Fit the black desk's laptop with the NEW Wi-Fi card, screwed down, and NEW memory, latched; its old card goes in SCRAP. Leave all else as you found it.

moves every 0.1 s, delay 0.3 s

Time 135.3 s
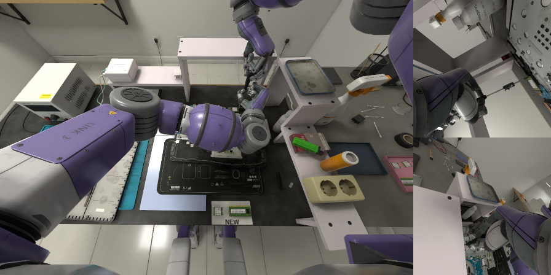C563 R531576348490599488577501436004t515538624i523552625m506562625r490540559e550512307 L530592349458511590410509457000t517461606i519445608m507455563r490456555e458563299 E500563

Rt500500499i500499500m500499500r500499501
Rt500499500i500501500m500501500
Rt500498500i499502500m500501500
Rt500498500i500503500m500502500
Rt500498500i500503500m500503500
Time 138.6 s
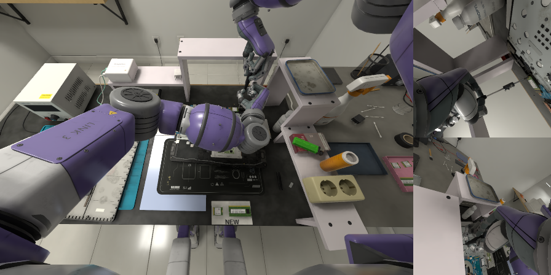C563 R530576347489599489577501436004t515538623i524555625m506560625r490542556e550511307 L530592349458511590410509457000t517462606i519445608m507455563r490456555e458563299 E500563

R500504501500495500500t503523490i497490496m500488494 Lt501501500i500498500
R499504500500484500500t504530485i496486494m500485492 Lt501502500i500497500
R499504500500471500500t504532484i496485493m500484492 Lt501508501i499492499m500501504r500502504e499504498
R498503500499458499500i497484493e504484496 L500498500m500502507r500501505
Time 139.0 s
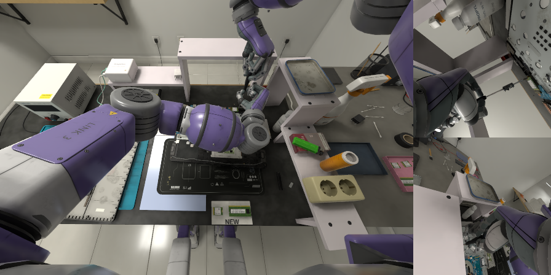C563 R530576347489599489577501436004t515537623i524554624m506559625r490543556e550512307 L530593349458511590410509457000t516464607i519443609m507455563r490456555e458563299 E500563

R497504500499452499500t503531484 L500498500t500503499i499496499m500502507r500501505e498505498
R497504499500449499500t502528486i499485493m497486493 Lm500500506r500501505
R499503498500449499500t500524489i497488495m497487494e519480491 L501500500t500499499i500501500m500500504r500501505
R499503498499448500500t499519492i497492496m498489495 Lm500500503r500501504
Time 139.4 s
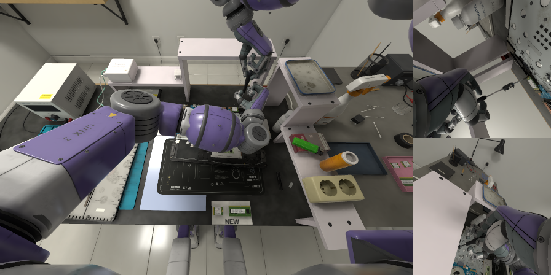C563 R530577347497599485598500481004t517538623i523554625m509559625r490543556e551507306 L530592349457511590410509456010t518471607i518436608m507456568r490458559e458564298 E500563

R499503497499449500500t497515494i498495498e532492490 Lr500501503
R499503497500449499500t497514494m500490495
R499503497500453499500t496513494
R500504497499464500500e533505489
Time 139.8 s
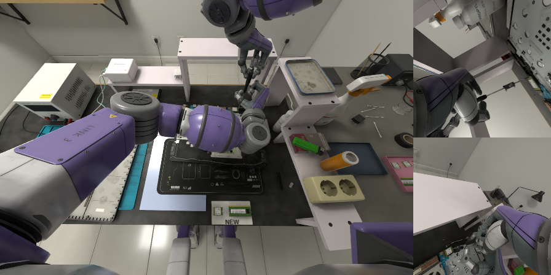C563 R529576347508599486589499546000t518541622i523552624m506560625r490543556e559499302 L530592349457511590410509456008t518470606i518436608m507457573r490459565e458565298 E500563

R501503498499477500500t495515494i498493497m500488494e526511493
R501503500500489500500t496518492i498491496m500486493
Rt496520491i498490496m500485493
Rt495519491
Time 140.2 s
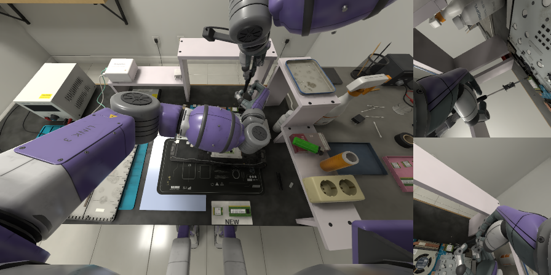C563 R529576346516599495540498592000t518541622i523553624m506559625r490543556e574498297 L530592349458511590410509457008t518470606i518436608m507457574r490460566e458565298 E500563

R500503499i497492497m499487494
Rt494517492i497493497m499488494
Rt493516493i498494497
Rt493514494m500489495 Lt500495500i501505500
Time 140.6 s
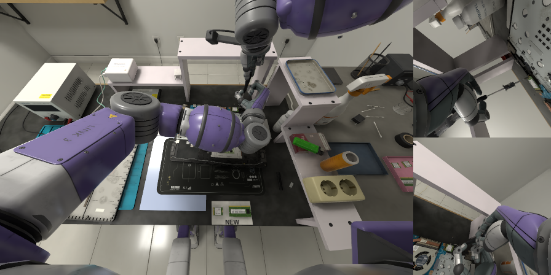C563 R529576346517599496534498594000t519541622i524552624m507559625r490543556e577499296 L530592349457511590410509457008t518470606i518436608m507457574r490460566e458565298 E500563

Rt493513494
R501503500t493514494i498494498m500488494 Li501505500
Rt493515494m501487494 Li500505500
Rt493517492i498493497m501486493 Lt500499500i500505500
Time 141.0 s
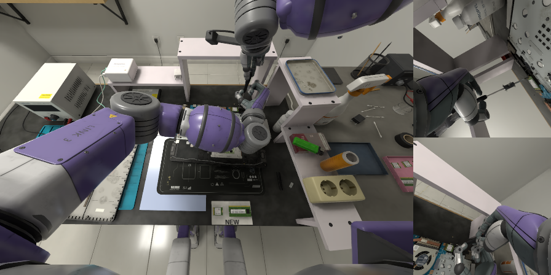C563 R529576346517599496534498594000t518541622i523552624m505560625r490543556e577499296 L530592349457511590410509457005t518468606i518439608m507457574r490460566e458565298 E500563

Rm500487493 Lt500498500i499500500
Rt492516493i499494497m500488494 Lt500501500i500501500
Rt492515493 Lt501491494i502511493m500500499r500500498
Rm500486493 Lt503481487i505521485m500500497r500500497
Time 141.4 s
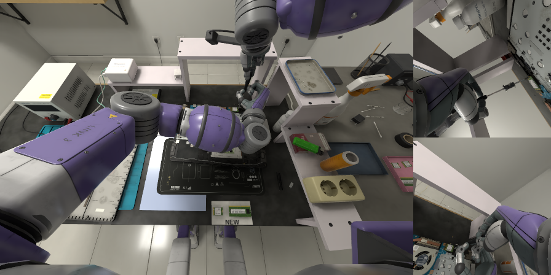C563 R529576346516599496534498594000t517541622i523552624m506560625r490543556e577499296 L530592349458511590410509457000t518465606i518443608m507457574r490460566e458565298 E500563

Ri498495498m500487494 Lt504474481i507526478
Rt492515493m500486493 Lm500500497r500500497
Rt492516493 Lt504474481i507527477m500500497r500500497
L500501500m500500497
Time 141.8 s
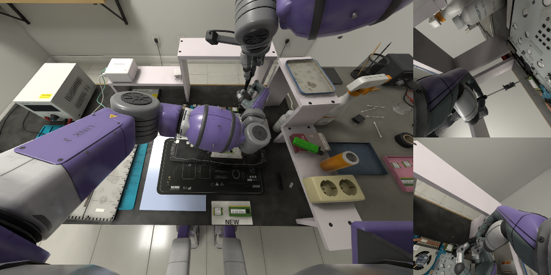C563 R529576346517599496534498594000t517541622i524551623m505560625r490543556e577499296 L530592349457511590410509456000t518463605i519444608m507457572r490460564e458565298 E500563

L500502500i507527476m500500497r500499497e499505497
Lm500500497e499507496
Rt491515493m501487494
Lm500500497r500499497
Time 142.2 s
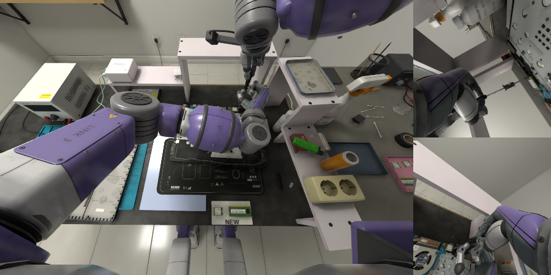C563 R529576346517599496534498594000t517541622i523552624m505560625r490543556e577499296 L530592349457511590410509456000t518462605i519444609m507457568r490460561e458565298 E500563

L500502501
hold
Rt495507497i500498499m500493497 Lm500499499r500499499
R500502500t500499500i500499500m500499500
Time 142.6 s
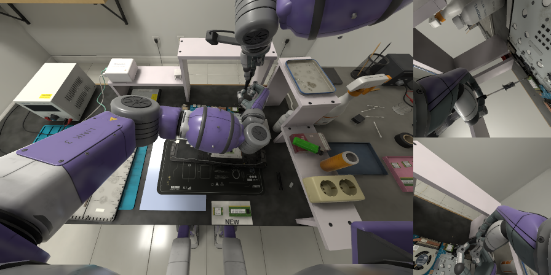C563 R529576346517599496534498594000t517541622i523552624m506560625r490543556e577499296 L530592349457511590410509456000t517462605i519444609m507457565r490458557e457567297 E500563

R500501500i500501500m500501500
Rt499498500i500502500m500501500
R501500500499503499500t499498500i500503500m500502499
R502499501498508497500t499497500i500503500m500502499
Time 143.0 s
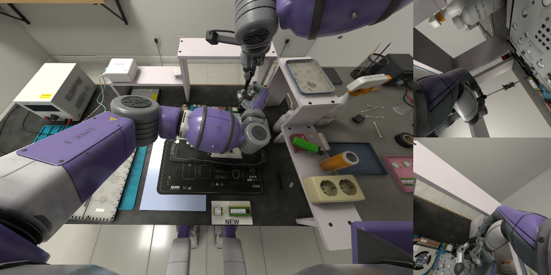C563 R529576346517599496534498594002t518540622i523552624m506562626r490543556e577499296 L530592349457511590410509456000t517462605i519444609m507456563r490457556e457567297 E500563

R502499502497515494500t498493501i500509501m500504500r500499504
R500500503495522491500t498493501i500512501m501504500r500498506
R499501504492528489500t499494501i500512501m501501500r500497507
R498501505490533488500t499496501i500505501m500498500r500499506
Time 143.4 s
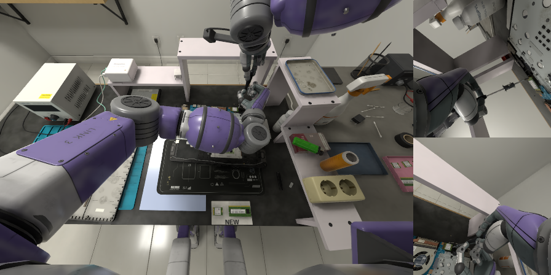C563 R530576346519598493542499591008t517537622i523555624m506565625r490543556e575499297 L530592349458511590410509457000t517462605i519444608m507456563r490457556e457567297 E500563

R499501504489533489500i500500501r500500504e452517514
R500501504488533491500i500497500 L500502500
R501501504489528494500r500500501
R501501503491521496500r500500501
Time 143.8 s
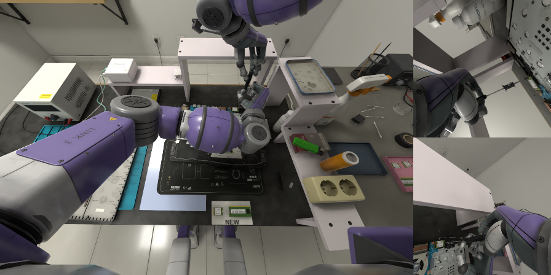C563 R530576347526592470577499564022t515530624i524567625m506566625r490540564e559503303 L530592349458511590410509457000t517462605i519444609m507456563r490457556e457567297 E500563

R502500503495512498500
R501500502498505499500
hold
hold
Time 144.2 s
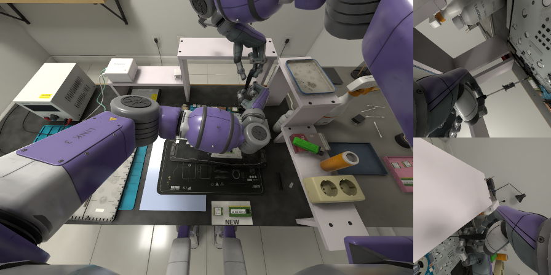C563 R529576347518583448595500531021t515529624i524565625m506565625r490540566e543513307 L530592349458511590410509457000t517462605i519444609m507456563r490457556e457567297 E500563

hold
hold
R501500500t500504500i500496500m500495500 Lt505475482i507527475m500499499
R502500500
Rt500504500i500496500m500495500
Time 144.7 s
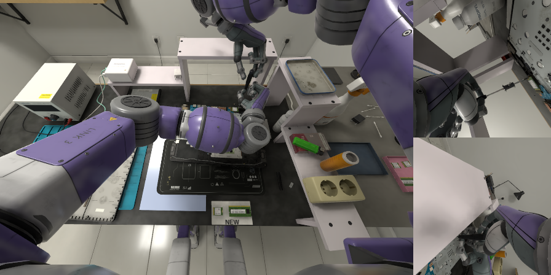C563 R530576347517583446596499529021t515529624i524565625m506565625r490540566e541515308 L530592349458511590410509457000t517462605i519444609m507456563r490457556e457567297 E500563

Rt500504500i500495500m500495500
Rt500504500i501500500
Rt500502500i500499500m500499500
Rt501507498i499495499m500497498r500500499
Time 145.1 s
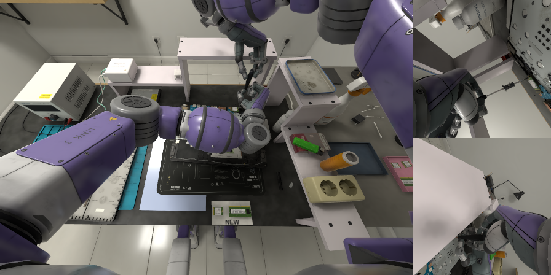C563 R530576347517583447596499529014t515532624i524562625m506561625r490540566e541515308 L530592349458511590410509457000t517462605i519444609m507455562r490457556e457567297 E500563

Rt501515495i498490497m500493496r500500497
Rt502520491i498488495m500490494
Rt502519492r500500497
Rt502520492i498487496m499490496r500500497 Lt504481487i505523482
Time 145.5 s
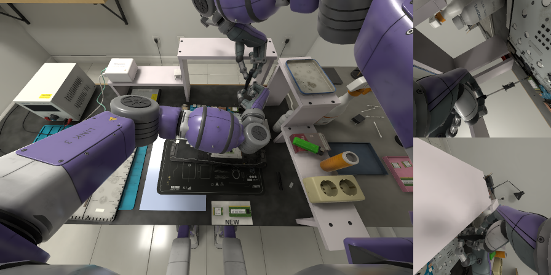C563 R530576347517583447596499529010t515535624i524561626m506558626r490540566e541515308 L530592349458511590410509457000t517462605i519444609m507455562r490457556e457567297 E500563

R500502501 Lt502493496i502509495
R500503501r500500497 Lt500501500i500499500
R500504500i497488495 Lt500501500
R500504500500498500500m500492496r500501497 Lt499502500i499498500
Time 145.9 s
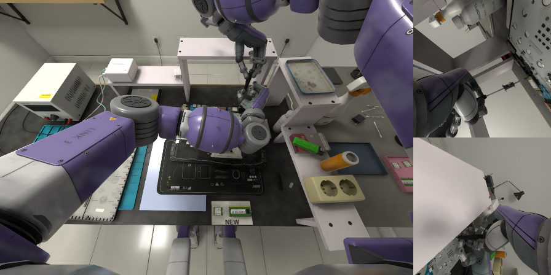C563 R530576347517583447596499529006t515537623i524559625m506556624r490540562e541515308 L530592349458511590410509457000t517462605i519444609m507455562r490457556e457567297 E500563

R500504499500489500500 Lt500503500i499498500
R499504499500478500500e510485498 Lt500506500i499494499m500501502r500501502e500499500
R497504497499465500500r500501498e514477496 L500499500t500505501i499493499m500501506r500501505
R496504496499454499500e522473493 L500498500m499500507r500501505
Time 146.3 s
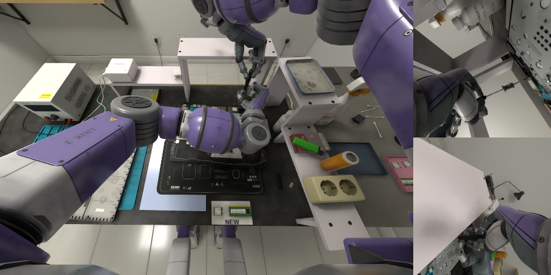C563 R530576347518583447595499530005t515537624i524559625m506555624r490541559e541515308 L530592349458511590410509457000t517463605i519442609m507455562r490457556e457567297 E500563

R498504495499450499500e529476492 L500498500i500499500m499500506r500501506
R499504494499449500500e537485492 Lt501501500m500500505r500501505
R499504494499450500500 Lm500500502r500501504
R500505494499450500500 Lm500500502
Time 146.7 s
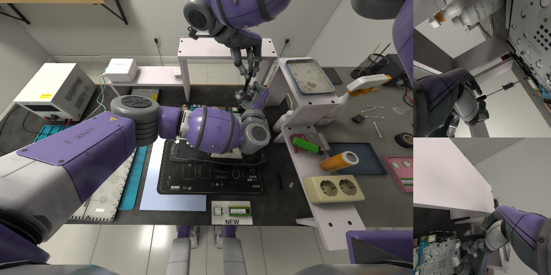C563 R530576347541582461571498571005t516537623i524559625m506555624r490542556e547506306 L530592349457511590410509457008t517469606i517435608m507456567r490458560e457567297 E500563

R501505494499450499500e555499483 Lm500500502
R502505493499450499500e564513479
R503505495499459500500t500519493i497485495r500501500e556516478
R503505496499470500500e540516481 Lm500500501
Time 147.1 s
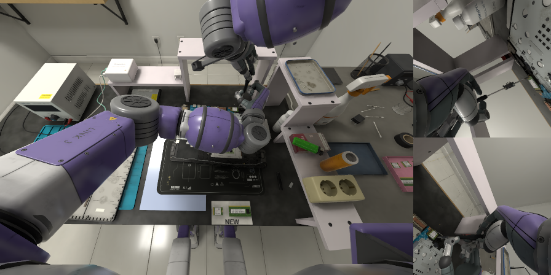C563 R530576347558582500504497600005t516537623i524560626m506555625r490542556e564499301 L530592349458511590410509457008t518469606i518436608m506456572r490460565e457566297 E500563

R502505498499483499500e522511489
Rt498518493i498483494
hold
hold
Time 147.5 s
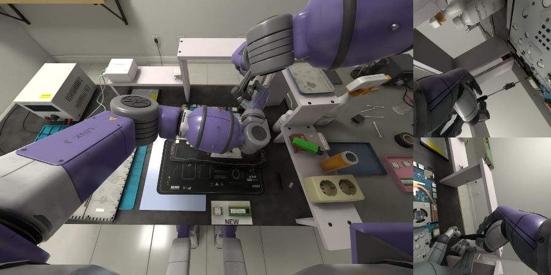C563 R530576346549581533447498585005t517538623i523561626m506555625r490543556e586504292 L530592349458511590410509457008t518470606i518436608m506456573r490460565e457566297 E500563

Rt501520492i498487495
hold
hold
Ri497489496m500493497
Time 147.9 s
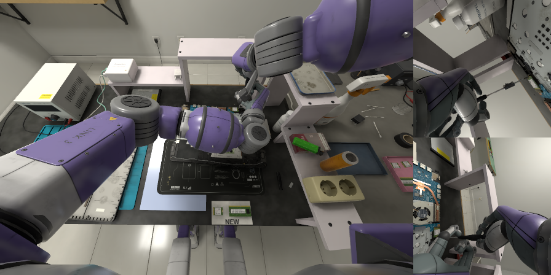C563 R530576346547581535443498582005t514536624i524558625m506555624r490543556e588505291 L530592349457511590410509457008t518470606i518436608m506456574r490460565e457567297 E500563

hold
hold
R502504499499494500500
R502504499499485500500
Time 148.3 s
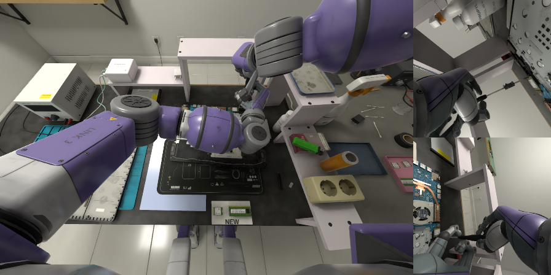C563 R530577346547581535442498582005t514536624i524558625m506555624r490543556e588505291 L530592349457511590410509457008t518470606i518436608m506456574r490460565e457567297 E500563

R504504498499474499500t503521492m499493497e531513478
R505505497499463499500e540518468
R506505498499460499500e534512468
R505505499499464499500e519496477
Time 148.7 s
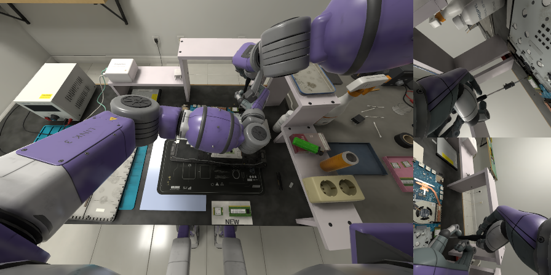C563 R530576346543581540434498576005t514536624i524558625m507555625r490543556e592505288 L530592349458511590410509457008t518470606i518436608m506456574r490460565e457567297 E500563

R503506499499467500500e500475489
R503505499499475500500e489468498
R504504501499485500500e488476502
R504504504500491499500t504521492e494492503
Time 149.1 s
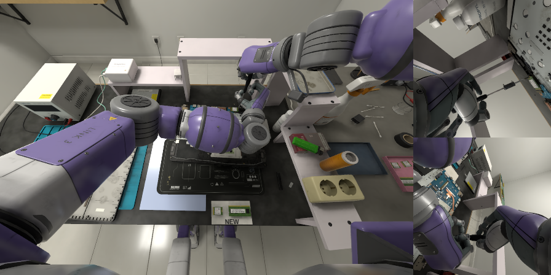C563 R531576346521581555407500536005t514536624i524558625m506555625r490543556e604508277 L530592349458511590410509457008t518470606i518436608m506456574r490460565e457566297 E500563

R504504503500492499500e502504500
R502504501499491500500e508516499
R500504500499491500500e512526498
R501504500500491499500e513530497
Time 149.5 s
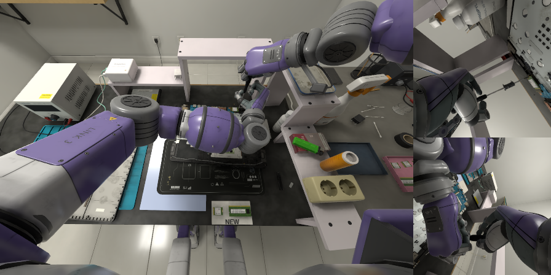C563 R531576346502581559400500504005t514536624i524558625m506555625r490543556e601498276 L530592349457511590410509457008t518470606i518436608m506456574r490460565e457566297 E500563

R503504500500491499500e509525498
R503505500499491499500
R502504501499491500500
R502505501499485499500
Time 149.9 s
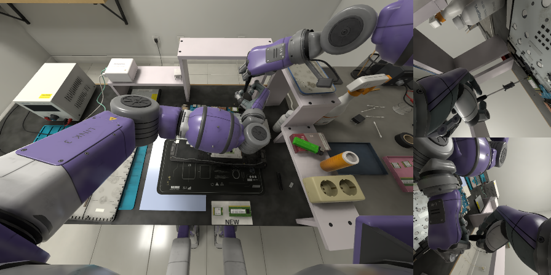C563 R531576346495581559400500491005t514536624i524558625m506555625r490543556e606507274 L530592349458511590410509457008t518470606i518436608m506456574r490460565e457566297 E500563

R504505502500472498500t505521491i498488495
R505505502500462499500e489522518
R504505503499457500500e478514528
R502504504499455499500e468517536
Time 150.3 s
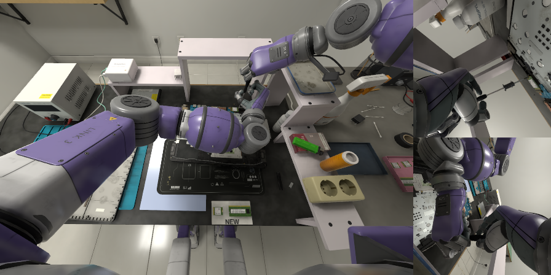C563 R531576346486581557403501474005t514536624i524558625m506555625r490543556e607515274 L530592349458511590410509457008t518470606i518436608m506456574r490460565e457567297 E500563

R501504505500454499500e460524539
R500504505500458499500e455523537
R500504503499466499500
R500504502499477499500
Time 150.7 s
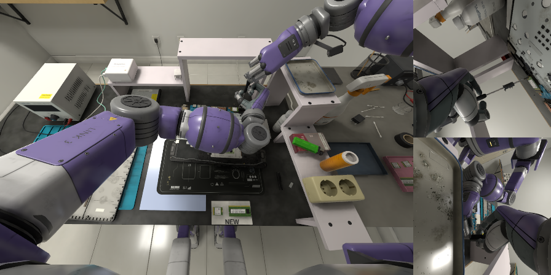C563 R532576347456581538436502423005t515537623i524559625m506555625r490543556e599523285 L530592349457511590410509457008t518470606i518436608m506456574r490460565e457567297 E500563

R500504501500488499500
R500504500500496499500
hold
hold
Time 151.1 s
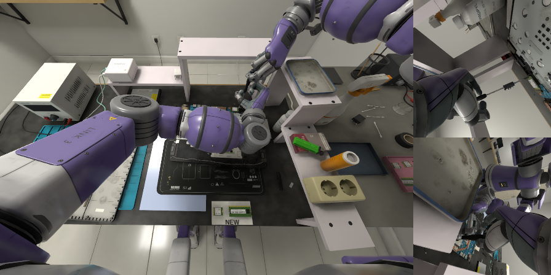C563 R532576347443581512481502402005t515537623i524559625m506555625r490543556e583529298 L530592349457511590410509456008t518470606i518436608m506456574r490460565e457566297 E500563

R498504501 Lt500499500i500501500
R497504501 Lt500495500i501505500
hold
Li501505500
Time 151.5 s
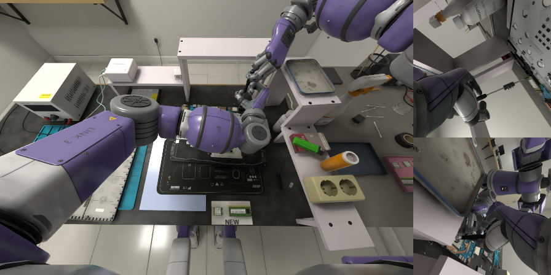C563 R532576347443582510485502401005t515537623i524559625m506555625r490543556e581529299 L530592349457511590410509457008t518470606i518436608m506456574r490460565e457566297 E500563

L500502501i500505500
L500503501i500505500
Lt500499500i500500499
Lt500498500i500499499
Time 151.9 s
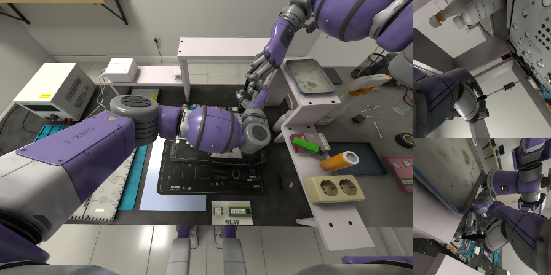C563 R531576347443582510485502401005t515537623i524559625m506555625r490543556e581529299 L530592349457511590410509457001t518465606i519441608m506456574r490460565e457566297 E500563

Lt500497500
Lt500497500
Rt502515495i498490497m500495498 Lt500496497i501506497
R500503500t501505498i499496499m500498499 L500501501t502485490i503517490m500500497r500500498
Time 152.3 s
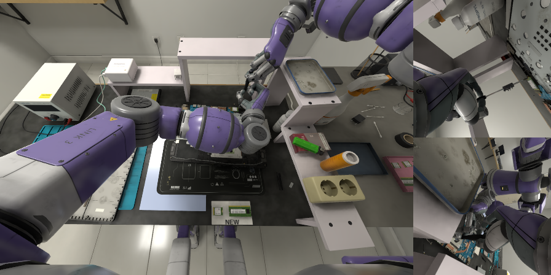C563 R531576347443582510485502401005t515537623i524559625m506555625r490543556e581529299 L530592349457511590410509456000t518464606i518442608m506456574r490460565e457567297 E500563

Rt500499500i500501500m500501500 L500502501t504476481i506524481r500500497
R500502500t500499500i500501500m500501500 Lt505475480i506525479m500500497
R500501500500502500500t500499500i500502500m500502500 Lt505474479i506525479m500500497r500500497
R501500499500511500500t500498500i500502500m500502500 Lt505474480m500500497r500500497
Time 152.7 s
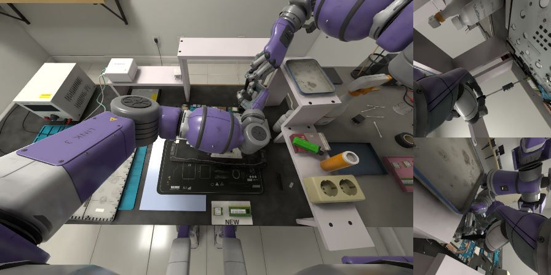C563 R531576347443582510485502401006t515536623i524559625m506555625r490543556e581529299 L530592349457511590410509456000t518461605i519443608m506456573r490460565e457567297 E500563

R503500498500522500500t500495500i500505500m500507500r500499502 Lm500500497
R502499496500536501500t500495501i500504500m500507500r500499505e546498467 L501501499m500500497r500499497
R500499495500546501500i500502500r500497506e551495457
R498500495500551501500r500498506e546493455 Lm500500497r500499497
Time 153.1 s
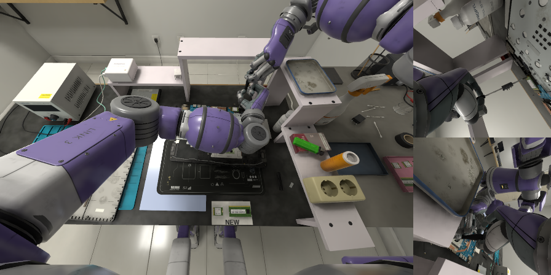C563 R531576347444582512482502402010t515535623i524562626m506557625r490543556e584529297 L530592349458511590410509457000t517460605i519443607m506456570r490460562e457567297 E500563

R497500496501550501500r500499505e535492460
R496499497501541502500e522487472 Lm500500497r500499498
R496499497500531502500r500500502e513484482
R497500499500527501500e506482491
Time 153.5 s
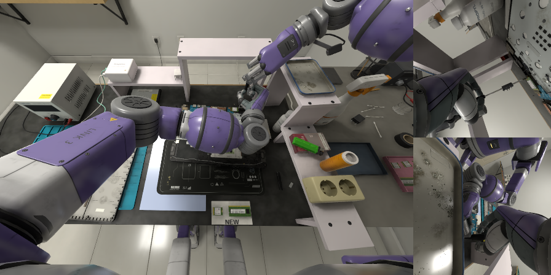C563 R532577347464582544425502434021t515529624i524565625m506565625r490540562e603527281 L530593349458511590410508457000t517460605i519443607m506456566r490459558e457567297 E500563

R498500499500526501500r500500501
R498499499500523501500
R497499499500522501500
R497501499500520501500e497496504
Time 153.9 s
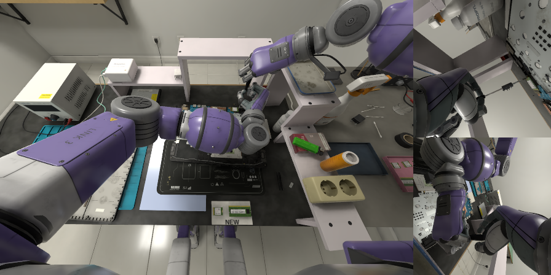C563 R532576346491581558402502482021t515529624i524565625m506565625r490540565e609520273 L530592349458511590410509457000t517460605i519443607m507456563r490458556e457567297 E500563

R498500500500521501500
R498500502500523500500
R497501502500532500500
R496499503501541501500e476507530
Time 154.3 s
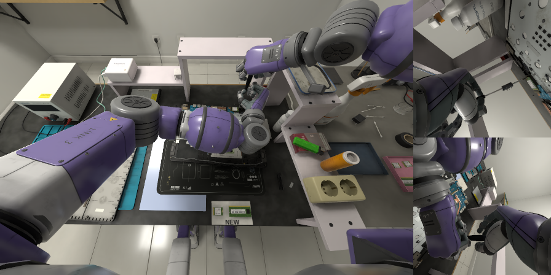C563 R531577345509581558401500514021t515529624i524565625m506565625r490540566e608516273 L530593349458511590410508457000t517460605i519443607m507456563r490458556e457567297 E500563

R495499504501547501500e463502540
R495499504501551501500e452501545
R496499505501552500500e445501543
R498500505500552500500e442505537
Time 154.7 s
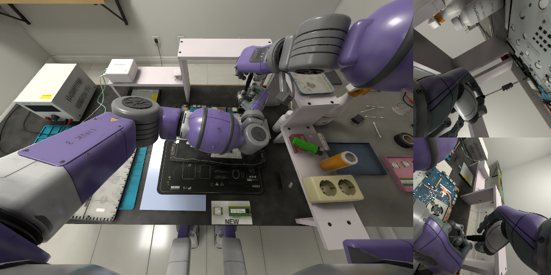C563 R531577346533581548418500557021t515529624i524565625m506565625r490540566e603520281 L530593349458511590410509457000t517460605i519443607m507456563r490458556e457567297 E500563

R498499505500552500500e442504530
R499500504499551500500e444489522
R500500505499551500500e445476515
R502499505500551500500e447477510
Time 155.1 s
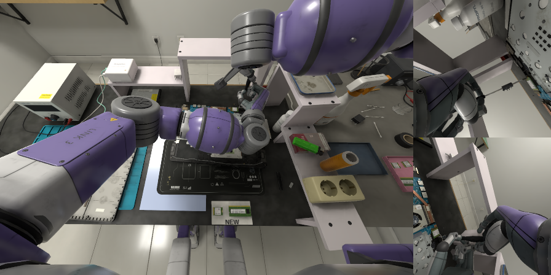C563 R530576346556582513481498598021t515529624i524565625m506565625r490540566e581521299 L530593349457511590410509457000t517460605i519443607m507456563r490458556e457567297 E500563

R503499505500552500500e451485506
R503499505501551500500e456497504
R503499504501542500500e468505502
R503499502500530501500e477505502
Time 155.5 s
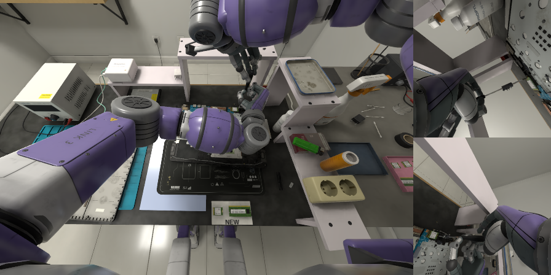C563 R530577346548582470554499584021t515529624i524565625m506565625r490540566e558514306 L530593349457511590410509456000t517460605i519443607m507456563r490458556e457567297 E500563

R502499502500517501500
R500500501501506500500
hold
R501500501500500500500
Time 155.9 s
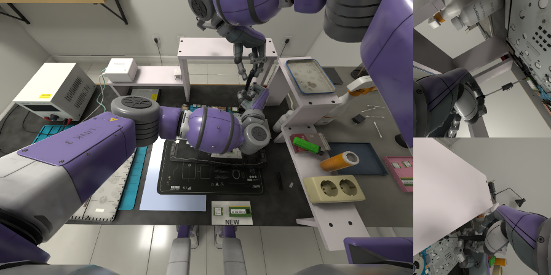C563 R530576347520582447594499535021t515529624i524565625m506565625r490540566e542514307 L530593349457511590410509457000t517460605i519443607m507456563r490458556e457567297 E500563

R501500501
hold
Rt500502500i500498500m500499500
Rt500505500i500495500m500495500
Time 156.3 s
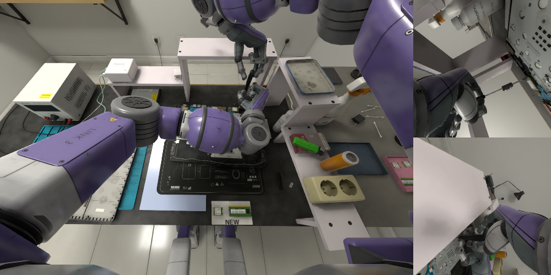C563 R530576347517583447596499529021t515529624i524565625m506565625r490540566e541515308 L530593349458511590410509457000t517460605i519443607m507456563r490458556e457567297 E500563

R501500500t500505500i500495500
Rt500505500i500494500m500495500 Lt506475481m500499500r500499500
Rt500501500i499499500m500499500
Rt501507497i499497498m500497498r500500499
